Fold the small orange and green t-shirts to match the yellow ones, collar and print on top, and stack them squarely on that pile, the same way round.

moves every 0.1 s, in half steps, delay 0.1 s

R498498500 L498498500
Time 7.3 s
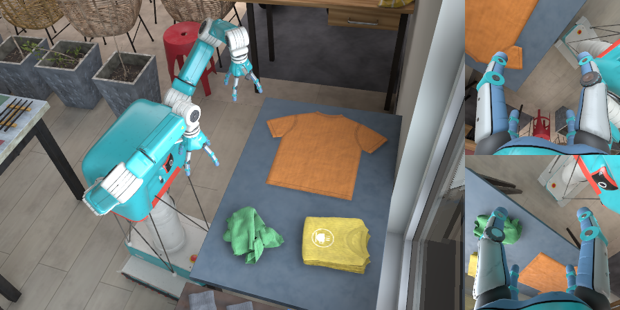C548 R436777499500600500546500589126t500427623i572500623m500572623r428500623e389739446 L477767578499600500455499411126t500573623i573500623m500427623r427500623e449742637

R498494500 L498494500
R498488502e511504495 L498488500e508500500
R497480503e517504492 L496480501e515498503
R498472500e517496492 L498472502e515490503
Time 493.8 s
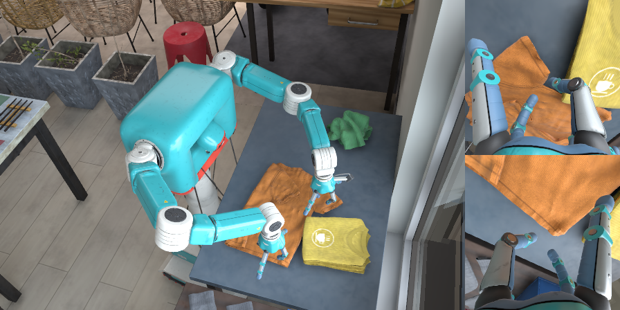C548 R494822427500600500586500449029t500479623i592500612m500521623r404500608e431741406 L543822481502600499567498426028t500521623i594500611m500480622r407500611e526765551

R527500516500494500500 L517502524499520498500
R522502514 L515502520499520498500
R521504512499496498500 L512506517499520498500
R520512510499496498500 L511514515499518498500
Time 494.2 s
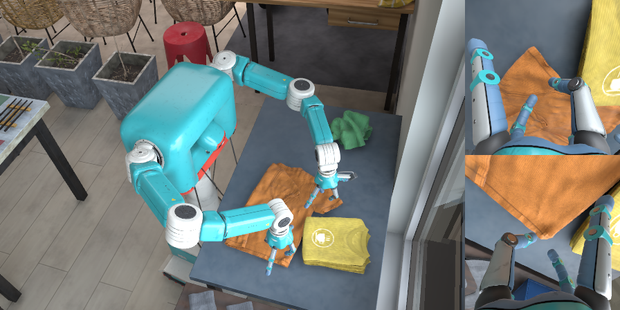C548 R500823430499600500588501452029t500479623i592500612m500521623r404500608e437743409 L547823486503600499555498416030t500522623i594500611m500479623r407500611e529765557

R516520509500496500500 L508520512500514500500
R511520507 L507520508500510500500
R508514504 L504514505502508499500
R503506501 L501506502
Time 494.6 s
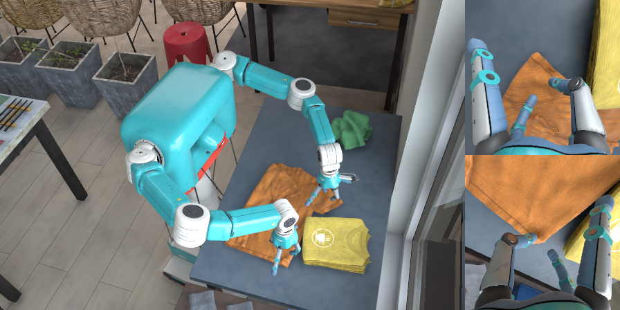C548 R504827432499600500589500454029t500479623i592500612m500521623r404500608e441746411 L549828488503600499545497411030t500522623i594500611m500479623r407500611e530767559

hold
R498498501
hold
hold
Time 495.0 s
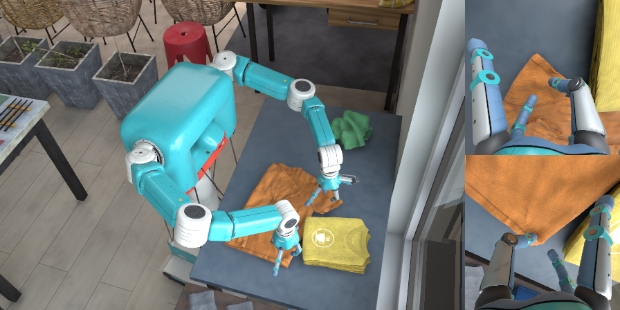C548 R504828432500600500589500454029t500479623i592500612m500521623r404500608e441747411 L550829489503600499543498410030t500522623i594500611m500479623r407500611e530768558

R498502501e503496503 L501502502
R498506501500498500500 L505506502
R500510500 L506512504498500501500
R500516500 L505514502
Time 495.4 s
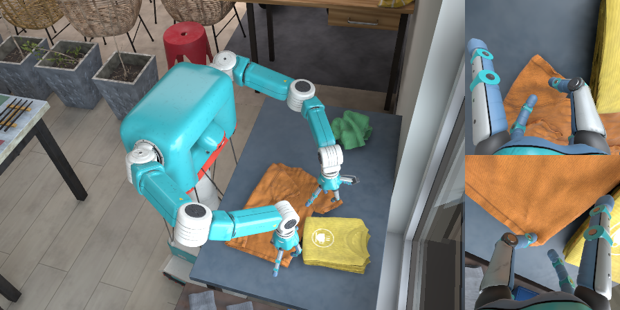C548 R504829432500600500589500455029t500479623i592500612m500521623r404500608e442746411 L550830489503600499544498410030t500522623i594500611m500479623r407500611e530768558

R500518500499500498500 L503516501
R498518501 L501516502499500498500
R498518501 L498516501
R498518501 L498516501
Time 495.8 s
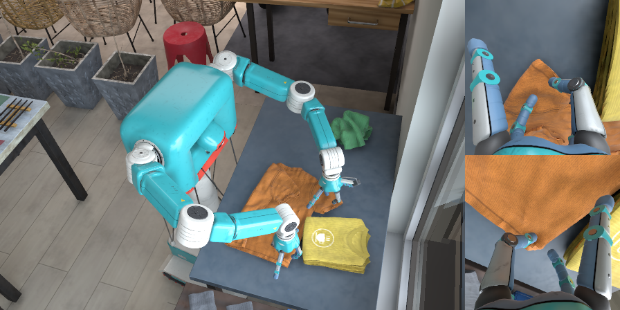C548 R505833432500600500589500455029t500479623i592500612m500521623r404500608e442749412 L551834489503600499544497410030t500522623i594500611m500479623r407500611e530770559

R498516501 L498514501
R498510501 L498508501
R498504501 L498502501
hold
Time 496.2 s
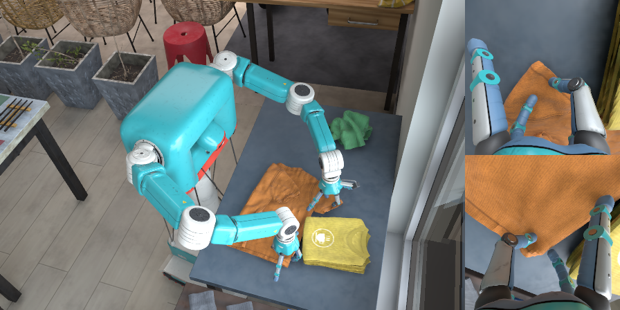C548 R504837432500600500589500455029t500479623i592500612m500521623r404500608e443751412 L551837489504600498544497410030t500522623i594500611m500479623r407500611e529772558

hold
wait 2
R498498501 L500498500
R498500501 L500500500
R498502501 L498502501
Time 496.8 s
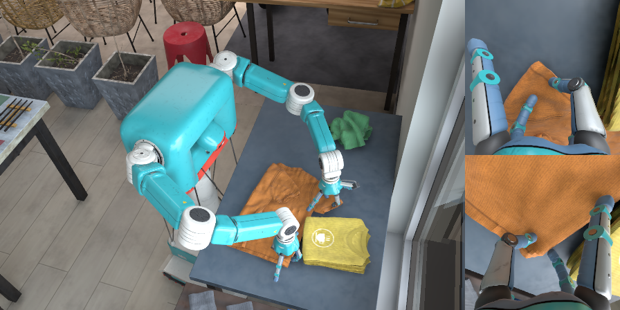C548 R504838432500600500589500455029t500479623i592500612m500521623r404500608e443751412 L551838489504600498544497410030t500522623i594500611m500479623r407500611e529772558

R501504502 L498504501
R501504502 L498504501
R498504501 L499504503
L500504500
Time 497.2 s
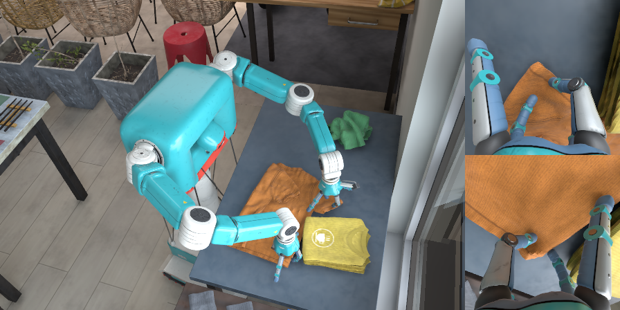C548 R505838432500600500589500455028t500480623i592500612m500521623r404500608e443752412 L551838489504600498544497410029t500522623i594500611m500479623r407500611e529773558

L500504500m500499501
R500502500 Lm500498501
hold
hold
Lm500497502
Rt500499501
Rt500498501
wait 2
R498502501t500504501m500494500 Lt500495500i502500498m500503501r497500497
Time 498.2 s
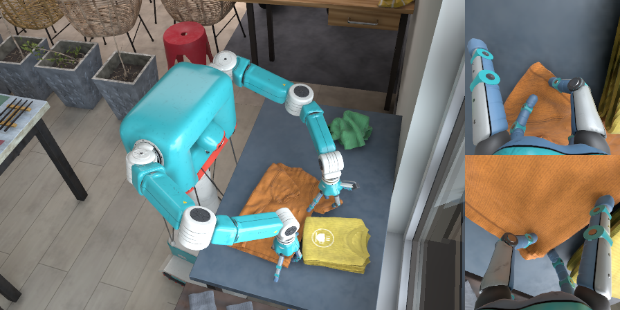C548 R505838432500600500589500455028t500480623i592500612m500521623r404500608e443752412 L551839489504600498544497410029t500522623i594500611m500479622r407500611e529773558

R496502501
Rt500504500 Lt500495500m500504501
R497504499t500505500m500494500 Lt500495500m500504501
R497502499t500505500m500494500 Lt500495500i503500497m500504501
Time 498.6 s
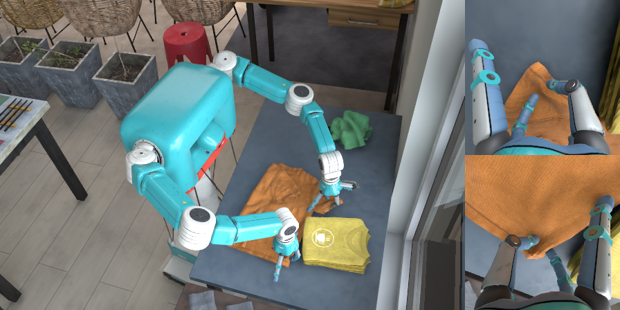C548 R504838432500600500589500455018t500484623i592500612m500516624r404500608e443752412 L551839489504600498544497410020t500517623i593500611m500483623r407500611e529773558

R496502499m500494499 Lt500495500m500504501
Rt500504500m500493499 Lt500495500m500504500
R496502499t500504500m500494499 Lt500495500m500504500
Rt500504501m500495500 Lt500495500m500504501
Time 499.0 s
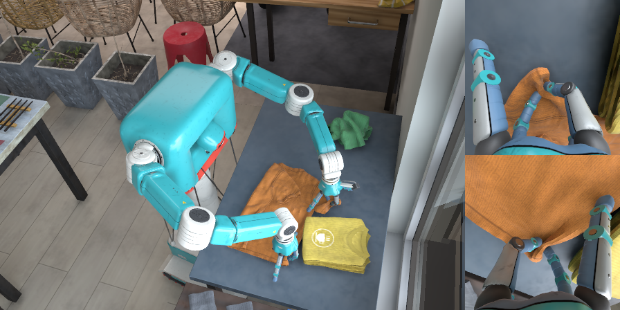C548 R504839432500600500589500455006t500490623i592500612m500509623r404500608e443752412 L551839489504600498544497410009t500511623i593500611m500489623r407500611e529773558

R496504501t500504501m500494500 Lt500495500m500504501
Rt500499500m500493501 Lt500495500m500504501
R498504501m500491500 Lt500494500m500505500
Rt500503499m500491499 Lt500493496i503500497m500509495r497500497
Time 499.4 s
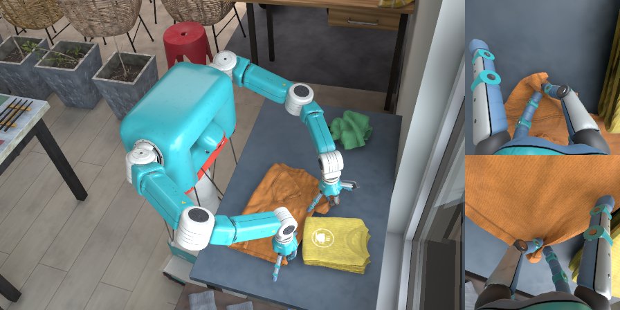C548 R503838432501600500589499455002t500491624i592500612m500507626r404500608e442752411 L551838489504600498543497410002t500507624i593500611m500492624r407500611e529773558

Rt500517491i503500498m500478483r503500502 Lt500480486i501500499m500527481r499500499
R494506502t500528481i501500500m500466465r505500504 L499506503t500470475i499500501m500539463r502500501
Rt500533472i497500502m500459449r505500504 Lt500467471i496500503m500541457r504500503
Ri494500504m500458450r505500504 Li495500503r504500503
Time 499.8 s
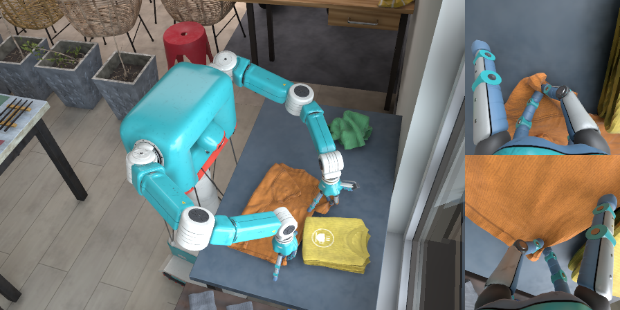C548 R503838432501600500589499455000t500494623i593500611m500507626r407500611e442752411 L551838489504600498543497410000t500506624i591500613m500493623r410500614e529773558

Rt500529474i494500504m500457451r505500504 Li495500503r503500502
Rm500457452r505500504 Li494500504
Rr506500504 Li494500503
Ri502500499r506500504 Li494500503r499500499
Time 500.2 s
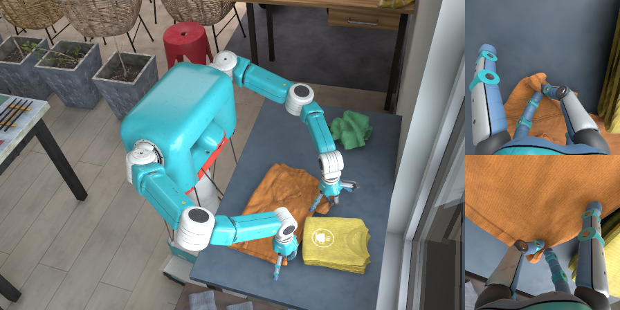C548 R503838432501600500589499455000t500495622i583500619m500507625r412500615e442752411 L551838489504600498544497410000t500506624i585500617m500493623r417500619e529773558

Rr506500503 Li494500503
R496502501r506500503 L499502503i494500503
R494498502i501500499r506500503 L497498503501498502500r497500498
R494494502r505500503 L495490504
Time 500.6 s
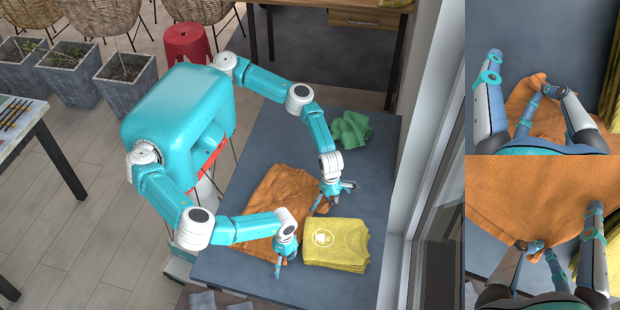C548 R503838432501600500589499455000t500495622i585500618m500507625r420500619e442752411 L551838489504600498544497410000t500506624i578500621m500493623r419500620e529773558

R494490502500500500500r504500502 L493482504500496500500
R494484502499500498500i498500501 L491476505500496500500
R492480503i497500502r502500501 L490470508502496499500
R492480503499500496500i496500502 L487468506502494499500
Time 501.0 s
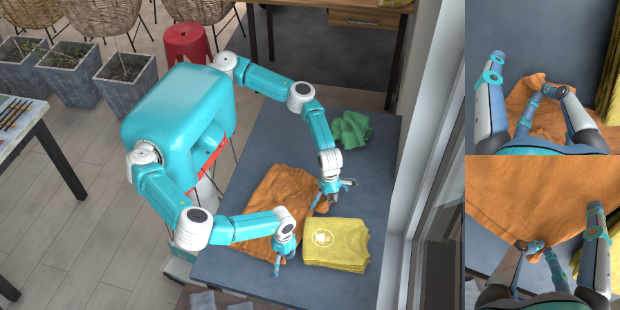C548 R502836432501600499589499455000t500495622i583500618m500507625r424500622e441750411 L550835490503600499546497411000t500506624i576500622m500493623r418500620e530772559

R491480503498500494500 L484466510500490500500
R489480506496502495500 L481464513500488500500
R489480506496502493500i498500501 L477464514497486499500
R487482506495500491500i497500501 L475464513497484499500
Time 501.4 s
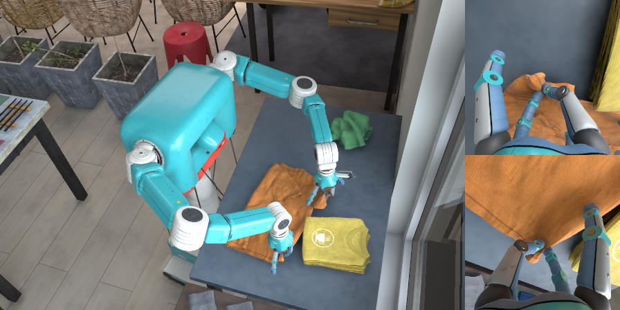C548 R501832433505600497589495454000t500495622i580500620m500507625r425500622e439747409 L547828492504600499553497415000t500506624i576500622m500493623r418500620e532768562

R487484505497502491500 L474466515499484498500
R486486507497502492500 L469468515499484498500
R486486507496502493500i498500501 L470472517499484496500
R486488507495500491500 L468478517497484497500
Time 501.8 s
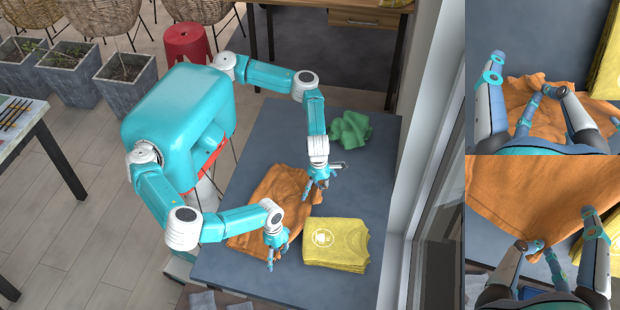C548 R498830434511599495588488454000t500495622i577500621m500507625r425500622e436744408 L541821495506600498562495422000t500506624i576500622m500493623r418500619e534765567

R484492508494500489500 L469486519497482497500
R482494508494500489500 L467492520495482498500
R482494510494500489500e490488497 L465492520494482496500
R482494510494500489500 L461494522494482494500
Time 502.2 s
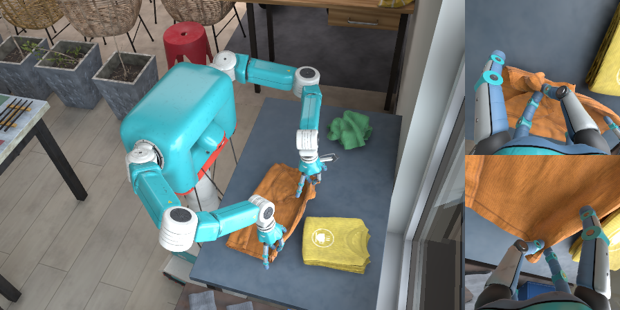C548 R495829436518598490587480454000t500495622i575500622m500507625r425500622e433742406 L535819498510599496572490431000t500506624i576500622m500493623r418500619e536764571

R482494508494500489500 L461494522494482494500
R480498509494500489500 L461496522492482494500
R480498509494500487500 L463496521492482494500
R480498509494500487500 L464500519494484494500
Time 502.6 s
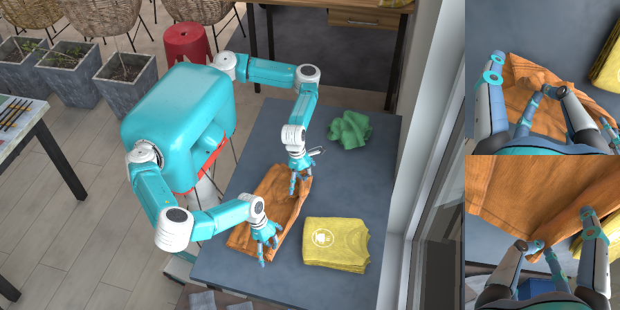C548 R492828438526596486585470456000t500495622i575500622m500507625r425500622e430741405 L527818503515598492580483442000t500506624i576500622m500493623r418500619e537765576

R482498508494500487500 L466502518494484494500
R484502510494500489500 L468508517491486492500
R484506510494502489500 L470514519491488492500
R484508510494500489500 L472520516494488494500
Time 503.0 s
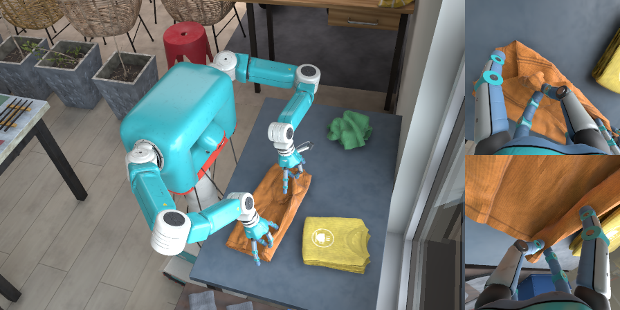C548 R488829439534592482582461457000t500495622i575500622m500507625r425500622e428742404 L520820506522597488584475453000t500506624i576500622m500493623r418500619e538767578

R486506507494500489500e499510498 L473522513494488494500
R489506506495500491500 L477522512494490494500
R492506507497500491500 L482518510494492496500
R491506505497500492500 L487514506497494497500
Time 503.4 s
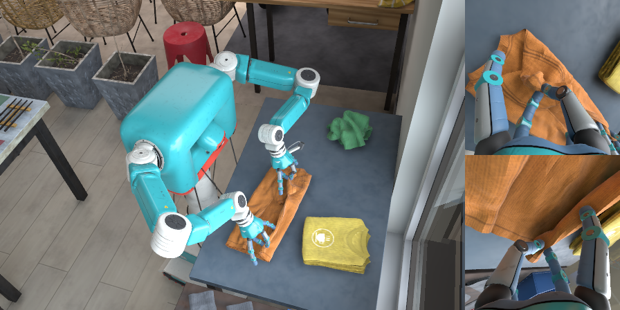C548 R486831441541589478578454459000t500495622i575500622m500507625r425500622e428745403 L515825509528595485586469461000t500506624i576500622m500493623r417500619e537771578

R492502503 L489510506497496497500
R496500501499500498500 L493506504
L497502503
R498498501
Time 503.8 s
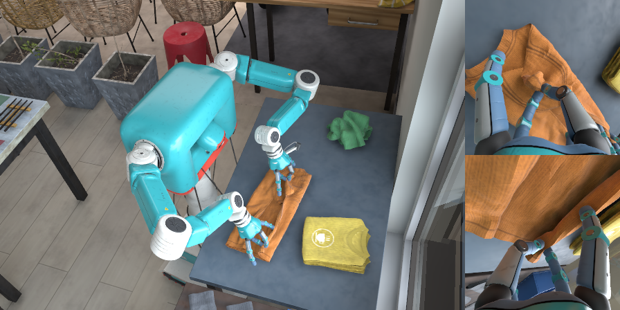C548 R485832441543587477577451459000t500495622i575500622m500507625r425500622e427747403 L513827510530594484587466464000t500506624i576500622m500493623r417500619e536774578

hold
hold
hold
R498500501497500499500 L496500501
R497502503 L494504502499498498500
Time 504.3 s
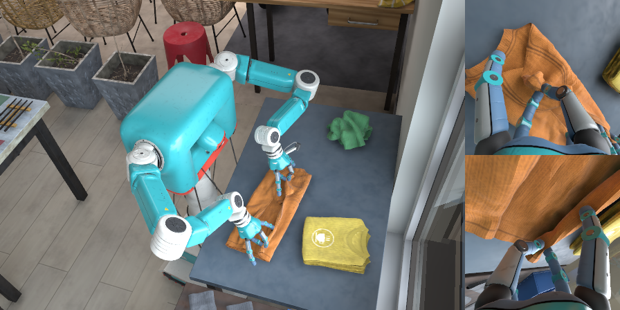C548 R485832441543587477577451459000t500495622i575500622m500507625r425500622e427747403 L513827510530594484587467463000t500506624i576500622m500493623r417500619e536774578

R493504504499500496500t500529475 L493508504
R493504504499500496500 L493510504497500497500
R493506504497500497500 L491510503
R493506504497500497500 L491510503499500496500
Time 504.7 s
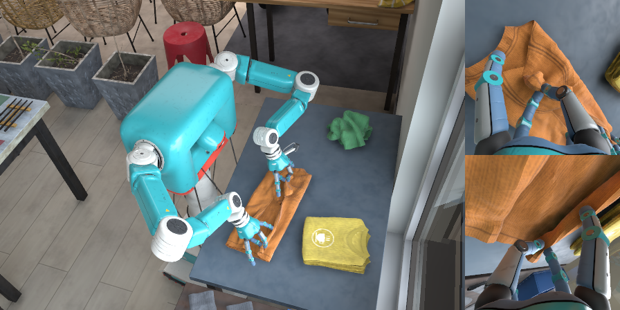C548 R484833442545586476576449460000t500495622i575500622m500507625r425500622e427749403 L512829510531594484587465464000t500506624i576500622m500493623r417500619e536775578

R493504504 L493510504
R495502504499500498500 L494506502499500498500
L496502501
R498498501
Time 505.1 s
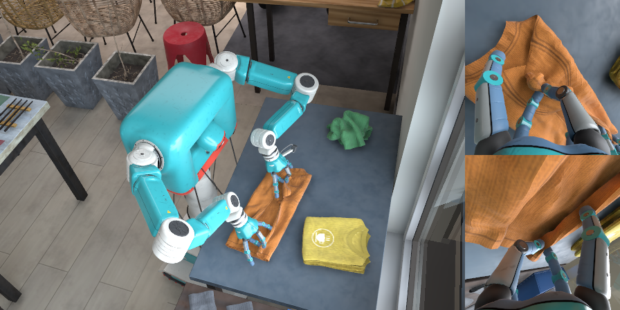C548 R483834442547585475575447460000t500495622i575500622m500507625r425500622e428751403 L511832511533593483586463465000t500506624i576500622m500493623r417500619e535777578

hold
hold
hold
Rt500526478i502500499m500460458r498500499 Lt500471475i502500499m500537463r497500498
R500496500501500504500t500511491i510500495m500478480r490500495 L500496500501500504500t500487488i510500495m500520483r496500497
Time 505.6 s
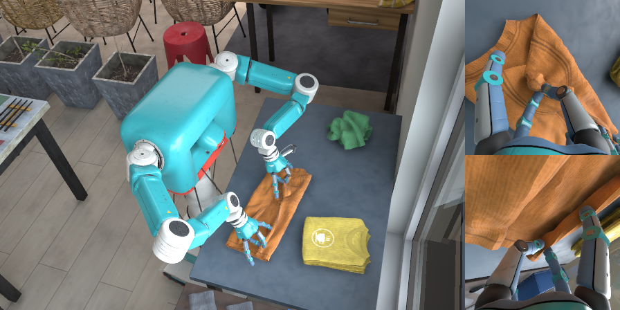C548 R483834442547585475575447460000t500495622i575500622m500507625r425500622e428751403 L511832511533593483586463464000t500506624i576500622m500493623r417500619e535777578

R500496500504500507500t500491499i515500491m500504495r488500494 L502496499504502507500t500508497i512500494m500494497r492500494
R500496500505500509500t500483501i515500490m500514498r486500491 L504496499505502509500t500516499i515500491m500484500r487500490
R499496498505500509500t500481502i513500491m500516499r490500493 L502496499505502509500t500518501i510500493m500480502
R500494500505500509500t500487502 L502496499505502509500t500512502m500485503
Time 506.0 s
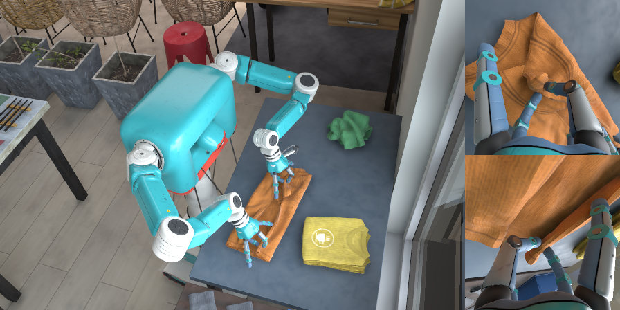C548 R483834442542588477578452459015t500484622i589500614m500513622r411500615e428749403 L511832510528595485587469463017t500516622i590500614m500486621r410500614e536777578

R500496500505500509500t500497501i505500496m500506501r495500496 L501496497505502509500t500504501i504500497m500494502r497500497
R502496499505500509500 L501496497505502509500t500499500i504500497r499500499
R502496499506500511500r497500497 L502498499505502509500m500501500r499500499
R500494500506500511500t500501500r497500497 L502498499505502509500
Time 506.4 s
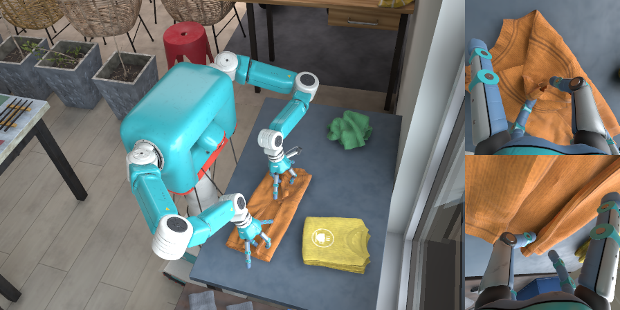C548 R483834442536591481581459457031t500477623i596500609m500522623r407500611e428747403 L512832510521597489589476460034t500523623i594500610m500476624r405500609e536776579

R498496501505500509500r497500497e506488506 L502496499505500509500
R500496500505500509500r498500498 L501496497505500509500i501500499
R500496500504500507500 L502496499504502507500
R500496500502500506500 L500498500504502505500
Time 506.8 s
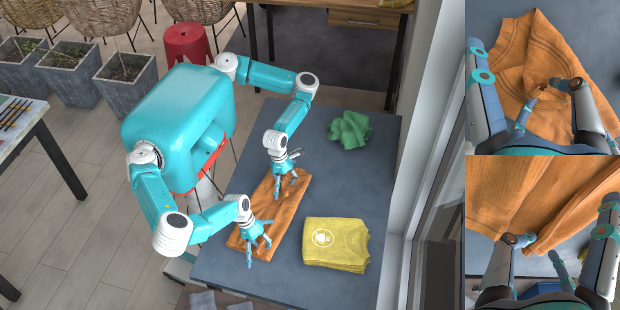C548 R484834442529594485583467455031t500478623i596500609m500522623r407500612e429744404 L512832510514599492590484459032t500523623i596500609m500477623r404500609e536776578

R494498502503500508500r498500498 L497498503
R489500506506500511500r498500498 L491500505501502504500
R484502510510500516500r496500496 L486500507504502507500
R479504512512500521500 L480500509506502511500
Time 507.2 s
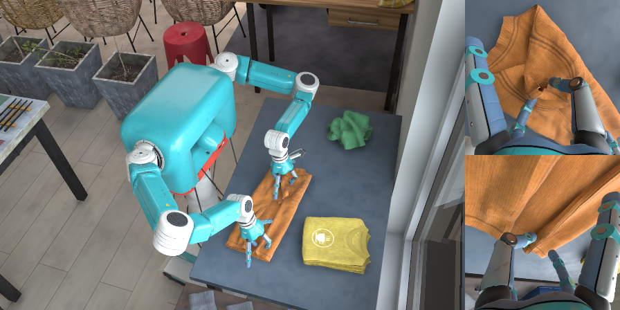C548 R482834443523597488585474454031t500478623i596500609m500522623r409500613e429744404 L511832510511599494590488457032t500523623i596500608m500477623r404500609e536776579

R473502513513500525500 L477500512506504513500
R470498517513500525500 L474502515506504513500
R466494518511500520500 L470500517505502509500
R464492519506500513500e495490498 L465498516504502505500
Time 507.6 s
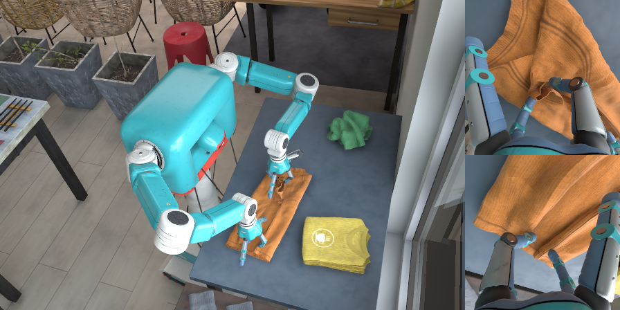C548 R476835446505600497588494453031t500478623i596500609m500522623r408500612e430743405 L506833513502600499589498455032t500523623i596500608m500477623r404500609e536778579

R472488516503496508500 L463496517
R482482517501494504500 L464496519500502500500
R489478518501492502500 L470496519500504500500
R491472518500490500500 L481494513
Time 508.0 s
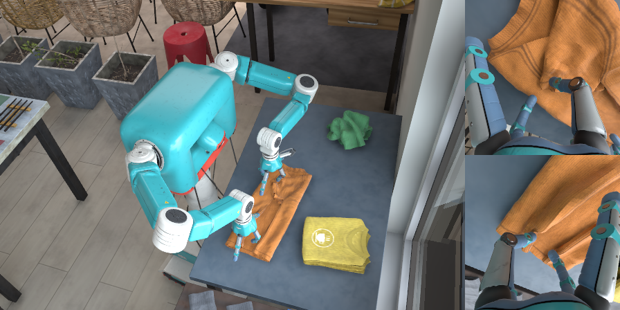C548 R471832450501600500589499455031t500478623i596500609m500522623r408500612e429741405 L499833517501600499589499453032t500523623i596500608m500477623r404500609e535779579

R494468521500488500500 L491492510500508500500
R497464522500490500500 L499486509500514500500
R500462523500490500500 L504480507500518500500
R501462521500490500500 L508474506500518500500
